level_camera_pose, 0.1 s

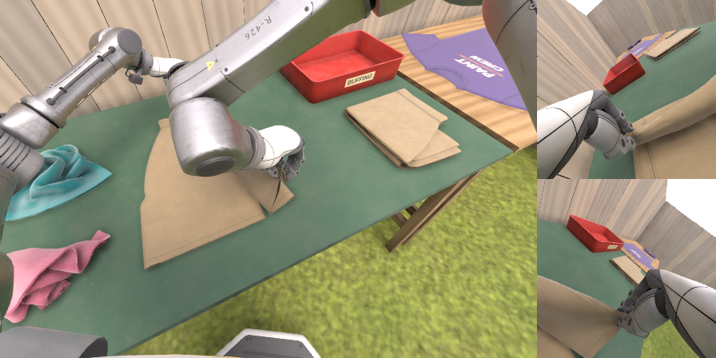R 26 395 338, 15 98 13, 74 -20 64, 0, tips 16 38 134, 25 53 135, 7 54 136, -11 51 132. L -241 456 679, 16 98 11, -80 19 -57, 2, tips 16 -35 135, 25 -53 135, 5 -55 136, -11 -52 132. Base. Head 6 52. Camera 540, 0 79 62, 100 0 0
R506599334515598513574480564000t500500500i500500500m500500500r500500500 L440614420516598511420519443002t500500500i500500500m500500500r500500500 B500500500 E500500

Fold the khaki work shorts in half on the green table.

R507599334t504532486i495481491m499489494 L440614420516598511420519443000t505464484i495519491m500512494
